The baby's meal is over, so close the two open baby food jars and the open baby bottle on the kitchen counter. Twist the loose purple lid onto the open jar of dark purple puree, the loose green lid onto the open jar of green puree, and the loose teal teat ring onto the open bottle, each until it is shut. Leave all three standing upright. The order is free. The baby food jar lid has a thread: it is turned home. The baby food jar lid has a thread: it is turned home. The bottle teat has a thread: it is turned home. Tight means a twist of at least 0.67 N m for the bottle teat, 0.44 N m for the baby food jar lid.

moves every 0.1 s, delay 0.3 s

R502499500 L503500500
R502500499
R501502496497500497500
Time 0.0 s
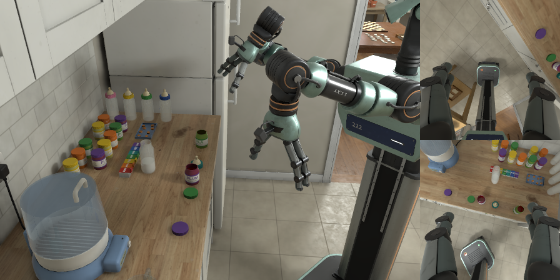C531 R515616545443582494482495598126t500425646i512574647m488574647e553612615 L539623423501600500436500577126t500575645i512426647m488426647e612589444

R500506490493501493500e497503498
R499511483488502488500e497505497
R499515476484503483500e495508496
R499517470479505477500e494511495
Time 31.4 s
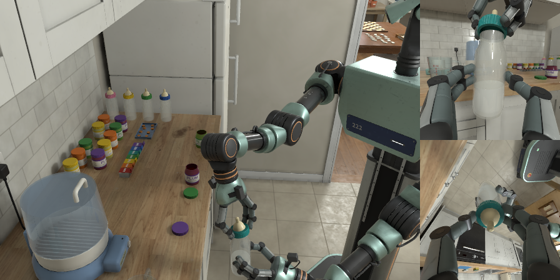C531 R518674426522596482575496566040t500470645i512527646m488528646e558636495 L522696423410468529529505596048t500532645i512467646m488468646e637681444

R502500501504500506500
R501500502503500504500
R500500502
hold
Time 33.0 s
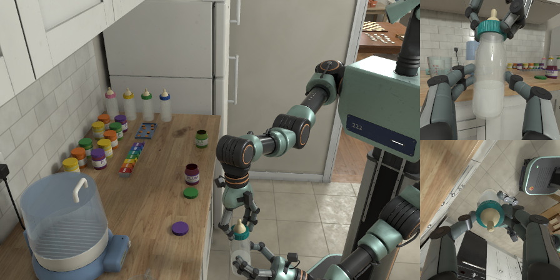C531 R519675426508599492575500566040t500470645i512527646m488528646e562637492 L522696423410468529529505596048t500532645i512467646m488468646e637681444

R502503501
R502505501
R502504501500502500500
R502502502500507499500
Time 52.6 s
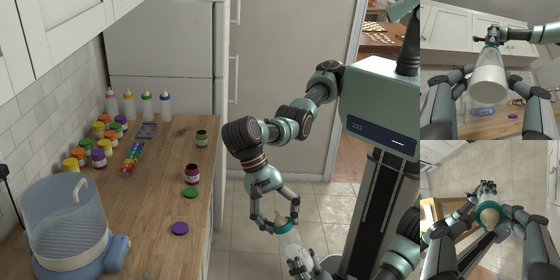C531 R541654409541585467413547515040t500469645i512526646m488527646e562628490 L552674403438427530530513595045t500531645i512467647m488470646e643680431

Lt500483495i500517496m500514497
Lt500494499i500506499m500505499
Lt500501500i500499500m500499500
Lt500502500i500498500m500497500
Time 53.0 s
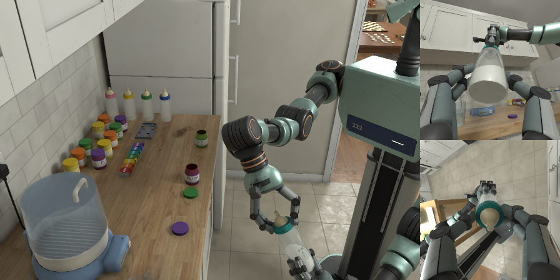C531 R541654409541585467414548516040t500469645i512526646m488527646e562628490 L552674403438427530530513594045t500531645i512467647m488470646e644680431

Lt500503500i500497500m500496500
Lt500504500i500496500m500496500
R501499502 Lt500513500i500489500m500487500
Lt500519500i500483500m500479500
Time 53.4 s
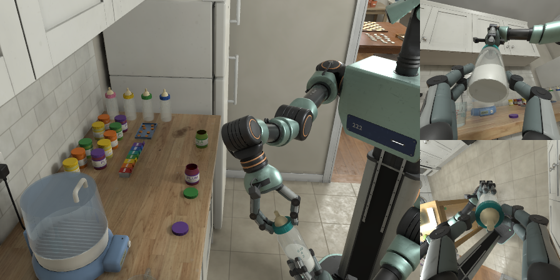C531 R541654409541585467414548518040t500469645i512526646m488527646e562628490 L552674403438427529529514595049t500533645i512465647m488468646e644680431

Li500487500m500484500
hold
Lt500503500
hold
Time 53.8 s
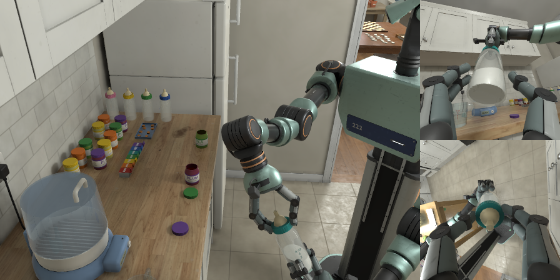C531 R541654409540585467414548519040t500469645i512526646m488527646e562628490 L553674403438427529528514595079t500548645i512452647m488452647e644680432

hold
hold
hold
L502498502
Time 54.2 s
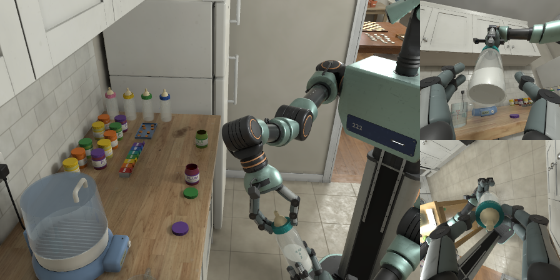C531 R541654409540586467414548519040t500469645i512526646m488527646e563628490 L553674403438427529528514595089t500554645i512448647m488448647e644680432

hold
L502499501
R500500503 L503499501
R493508508 L507501505
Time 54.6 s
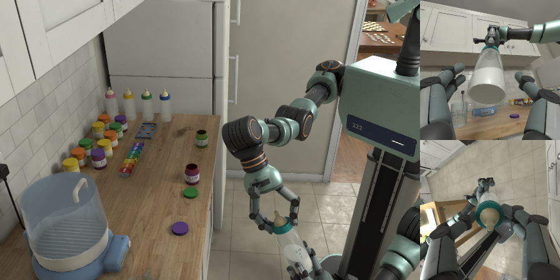C531 R541654409540586467414548519040t500469645i512526646m488527646e563628490 L553674403438427529528514595089t500554645i512448647m488448647e644680432

R484518514500500500500 L512505509
R475523521501501501500 L512509511499501498500
R469523524501503503500 L508511512499502496500
R463515526502507506500 L498514512499502492500
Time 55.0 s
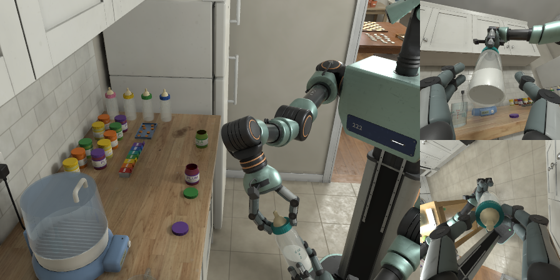C531 R540655410540586467414548519040t500469645i512526646m488527646e562629490 L554674403438427529528514595089t500554645i512448647m488448647e645681432

R460507528503511509500 L489516513499502489500
R455501534505514511500 L484518515498503486500
R452501539505516512500 L482520516497503485500
R450499544506517513500 L481521516497502484500
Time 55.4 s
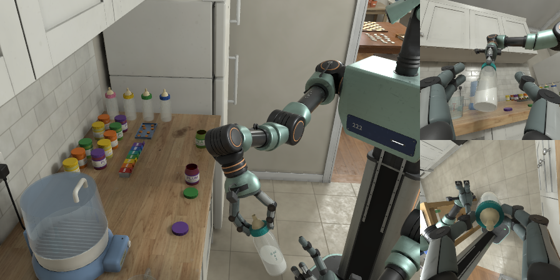C531 R527665419535588467413544524040t500469645i512526646m488527646e557636495 L556680407434431531531513594089t500554645i512448647m488448647e650686436

R452498547506517513500 L480522516497501484500
R455496549506517513500 L480522517497500485500
R458496550506518512500 L480521516498500485500
R461497551506517509500 L483519515498499487500
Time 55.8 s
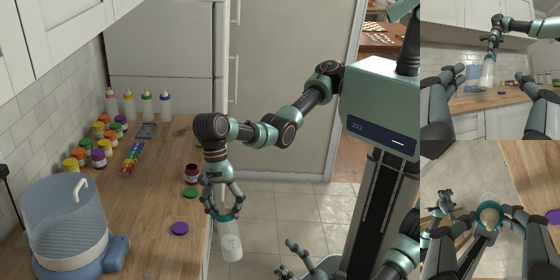C531 R506666434512594469415526546040t500469645i512526646m488527646e553642502 L548689413423448535536509593089t500554645i512448647m488448647e650687439

R463500553506516506500 L485517512498498489500
R464505555506516503500 L489512510499499492500
R466508556505515500500 L494506506499499495500
R468509556505515497500 L498502503
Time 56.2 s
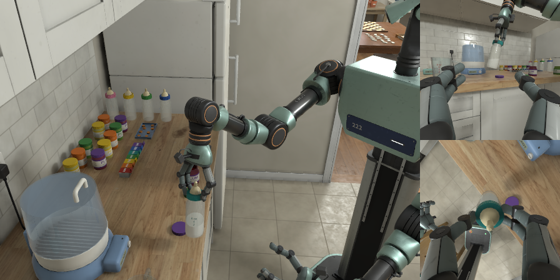C531 R485665458488597478429507570040t500469645i512526646m488527646e546648513 L538700420413468536537504593089t500554645i512448647m488448647e649688444

R470508559504515497500 L501500501500500499500
R473505560503515497500
R476505562503515497500 L502498500
R478503563503515498500
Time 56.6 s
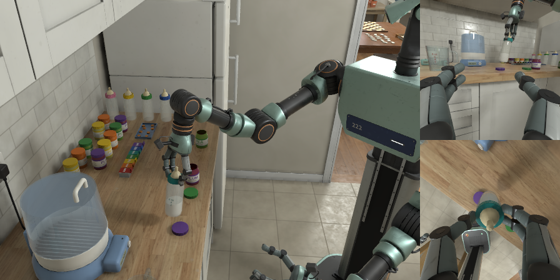C531 R471669479485598488444502583040t500469645i512526646m488527646e540648523 L535703422410474536536502593089t500554645i512448647m488448647e648688445

R481503563503515498500
R483502565503516497500
R486500565502516497500
R489499567502517498500
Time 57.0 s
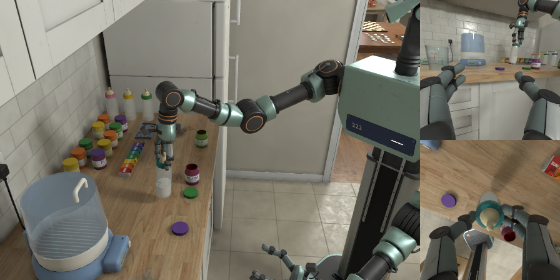C531 R460671504488599495463500593040t500469645i512526646m488527646e534645536 L535703423410474536537502593089t500554645i512448647m488448647e648688445

R493499563502515498500
R496500555501513498500
R498501544501511499500
R500505527501507500500
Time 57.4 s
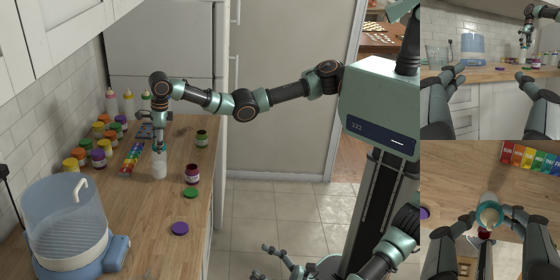C531 R453672532491600501486498599040t500469645i512526646m488527646e531642550 L535703423410474536537502593089t500554645i512448647m488448647e648688445

R502509514501504500500
R502510504
R502509501
R503506499
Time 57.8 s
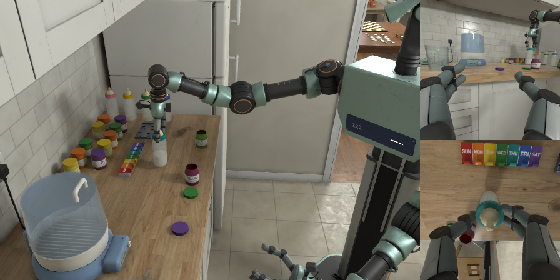C531 R451674551494600503502497600040t500469645i512526646m488527646e530640560 L535703423410474536537502593089t500554645i512448647m488448647e648688445

R503502500
R502499500
R502499500
hold
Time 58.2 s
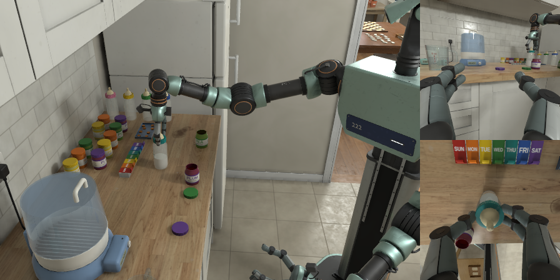C531 R451679552494600504503496600040t500469645i512526646m488527646e531642561 L535703422410474536537502593089t500554645i512448647m488448647e648688444

hold
hold
hold
L501499499
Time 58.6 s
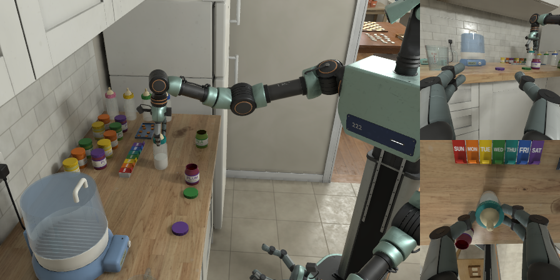C531 R451679553494600504503497600040t500469645i512526646m488527646e531642561 L535703422410474536537502593089t500554645i512448647m488448647e648688445

hold
hold
hold
R502499500499500500500t500512497i500490497m500490497
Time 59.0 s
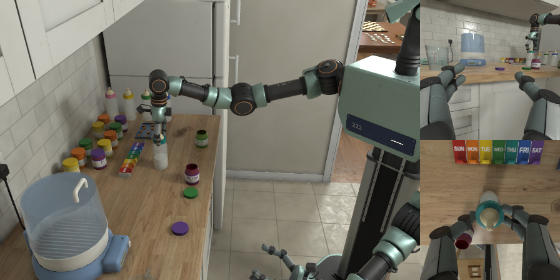C531 R451679553494600504503496600040t500469645i512526646m488527646e531642561 L535703422410474536537502593089t500554645i512448647m488448647e648688444

Rt500500499i500499500m500499500
Rt500499500i500501500m500501500
Rt500498500i500503500m500503500
Rt500497500i500504500m500504500
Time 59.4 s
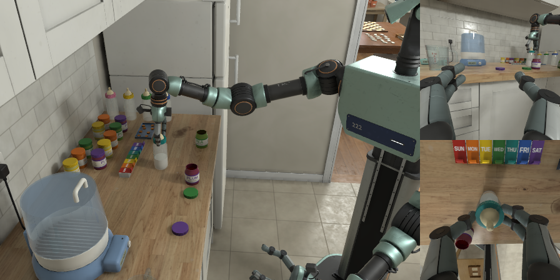C531 R451679553494600503503497600041t500469645i512527646m488527646e531642561 L535703422410474536537502593089t500554645i512448647m488448647e648688444

Rt500493500i500510500m500510500
Rt500485500i500518500m500517500
Rt500482500i500521500m500520500
Rt500487500i500515500m500515500
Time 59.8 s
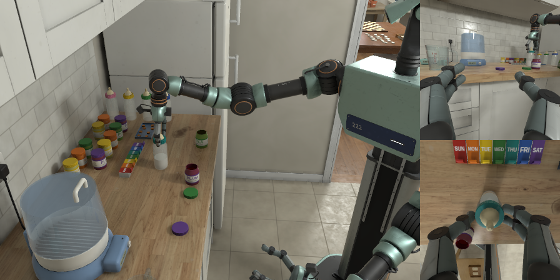C531 R451679552494600503503497600047t500466645i512530646m488530646e531642561 L535703422410474536537502593089t500554645i512448647m488448647e648688444

hold
R502498500
hold
hold
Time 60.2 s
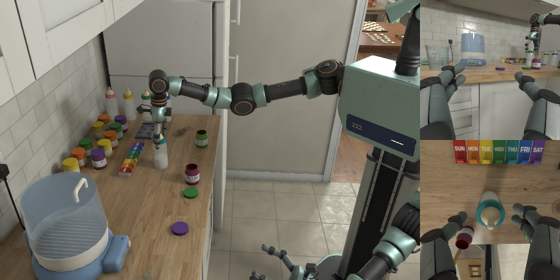C531 R451679552494600503503497600084t500448645i512550646m488549647e531642561 L535703422410474536537502593089t500554645i512448647m488448647e648688444

hold
hold
R502497500500500501500
R503489500500499503500
R503477500500499507500
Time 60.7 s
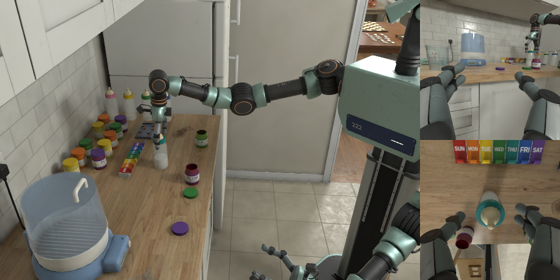C531 R451679552494600503503497600088t500447645i512552646m488552647e531642561 L535703422410474536537502593089t500554645i512448647m488448647e648688444

R506470500500499511500
R510469498500499513500
R517480493501497513500
R526496487502495512500
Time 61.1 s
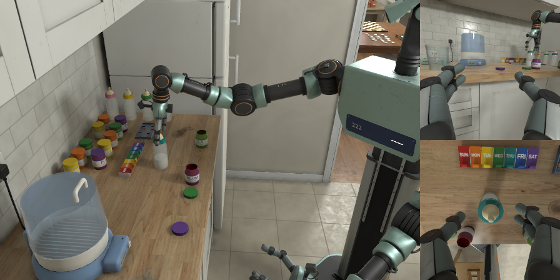C531 R451671552485599503502497600088t500447645i512552646m488552647e532645566 L535703422410474536537502593089t500554645i512448647m488448647e648688444

R534510483502494511500
R542516479502493511500
R546519477502492512500
R546520477502493512500
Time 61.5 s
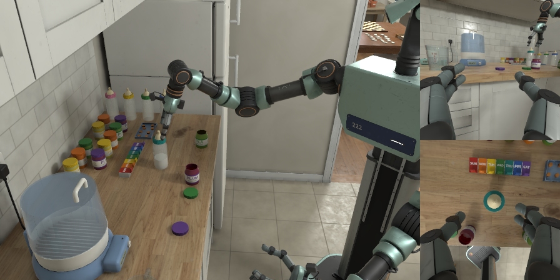C531 R458668549469595504498495600088t500447645i512552646m488552647e537651575 L535703422410474536537502593089t500554645i512448647m488448647e648688444

R547521477500495512500
R545520477498498512500
R543519478496500512500
R537517481493503510500
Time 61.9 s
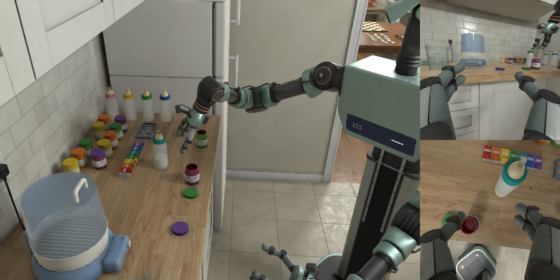C531 R478677538450587503489490599088t500447645i512552646m488552646e550657596 L535703422410474536537502593089t500554645i512448647m488448647e648688444

R529513485493504507500
R520508491494504505500
R511504495496503503500
hold
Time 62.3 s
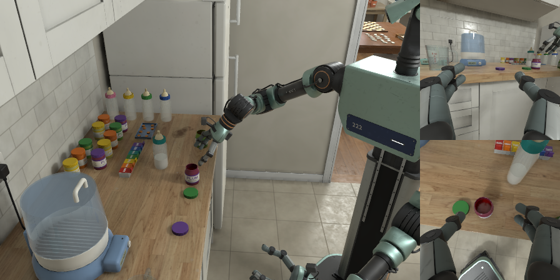C531 R492684531439579499492496600088t500447645i512552646m488552646e557662600 L535703422410474536537502593089t500554645i512448647m488448647e648687444

hold
hold
hold
R502498500
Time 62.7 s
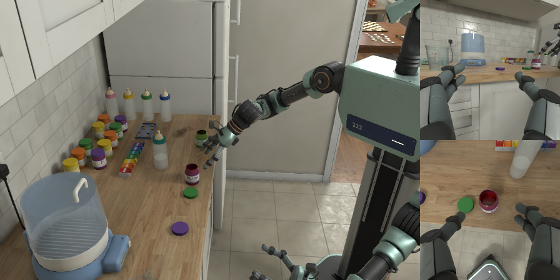C531 R496686529436577497495500600088t500447645i512552646m488552646e562668599 L535703422410474536537502593089t500554645i512448647m488448647e648687444

R502498498
hold
hold
hold
R498503500t500505500i500496500m500496500
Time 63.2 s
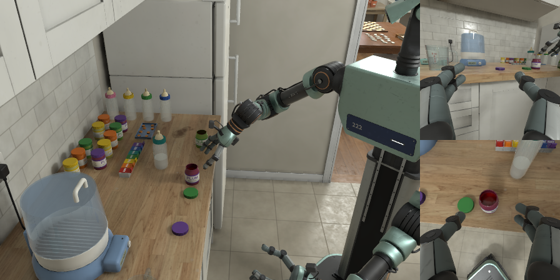C531 R496685528436577497495500600088t500447645i512552646m488552646e562669598 L535703422410474536537502593089t500554645i512448647m488448647e648687444

R494508500t500507500i500494500m500495500
R488515499m500495500
R483520499t500502500i500494500m500495500
R481522498i500494500m500495500
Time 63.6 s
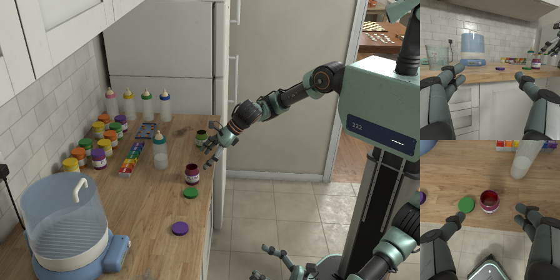C531 R495686528436577497495500600087t500448645i512552646m488552646e562670598 L535703422410474536537502593089t500554645i512448647m488448647e648687444

R482521498t500501500i500495500m500495500
R486517499t500502500i500495500m500495500
R491512500t500504500i500495500m500495500
R497505500t500504500i500495500m500495500
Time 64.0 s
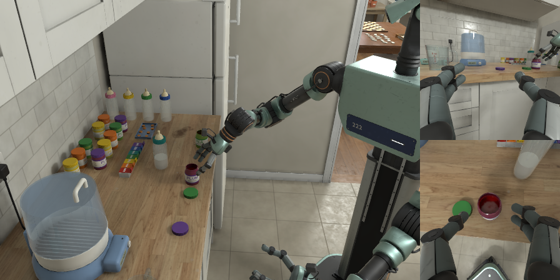C531 R488694528436577497495500600075t500452645i512544646m488545646e565675593 L535703422410474536537502593089t500554645i512448647m488448647e648687444

Rt500505500i500495500m500495500
Rt500505500i500495500m500495500
Rt500505500i500495500m500495500
Rt500505500i500495500m500495500
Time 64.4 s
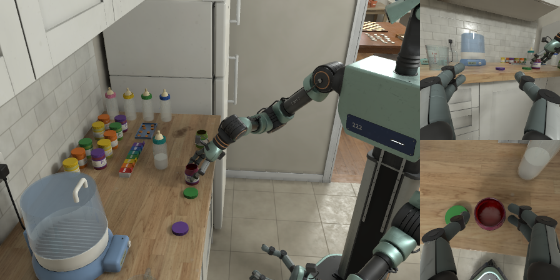C531 R484700527436577497495500600066t500456645i512538646m488540646e566678590 L535703422410474536537502593089t500554645i512448647m488448647e648688444

Rt500505500i500495500m500495500
Rt500505500i500501500m500495500
Rt500505500i500502500m500495500
Rt500501500i500499500m500499500
